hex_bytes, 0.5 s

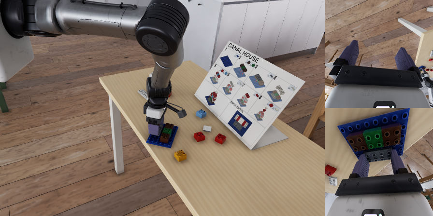R 4 602 763, 0 100 0, -27 0 -96, 56. L -707 340 1242, 7 100 7, 100 -7 0, 94. Base. Camera 640, 3 56 83, 100 -5 0

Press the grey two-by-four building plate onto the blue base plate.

8567FB8537FA7E480080B800800800800800800000800800800
